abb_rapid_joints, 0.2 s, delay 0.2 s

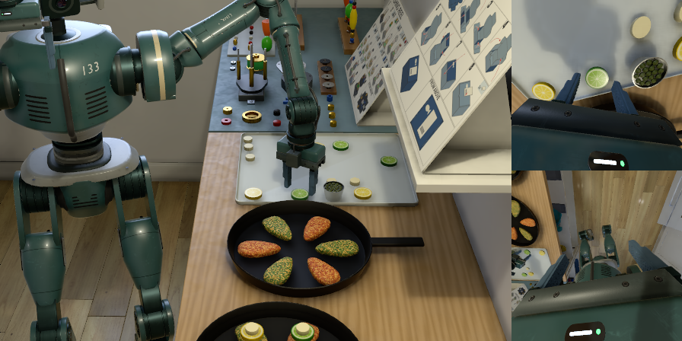R joints 159 15 -117 76 -27 105 -126, 346 -67 475, 0 0 -100, 0 -100 0, 110. L joints 23 121 -63 118 104 -46 134, 225 525 34, 1 0 -100, 72 70 1, 58. Torso joints 394. Base. Camera 1650 70 1014, -82 20 -53, 24 97 -1
T_ROB_R: MoveAbsJ [158.5,14.9,-116.7,76.4,-26.8,105.0,-126.3], vmax, fine, tool0;
T_ROB_R: g_MoveTo 110.0;
T_ROB_L: MoveAbsJ [23.3,120.9,-63.2,117.8,103.5,-46.3,133.9], vmax, fine, tool0;
T_ROB_L: g_MoveTo 58.0;
Set_torso [393.7];
Set_base [0.0,0.0,0.0];

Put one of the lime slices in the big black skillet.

T_ROB_L: MoveAbsJ [22.0,118.4,-64.1,116.7,101.3,-44.6,135.2], vmax, fine, tool0;
T_ROB_L: g_MoveTo 53.8;
Set_base [0.1,0.1,0.0];
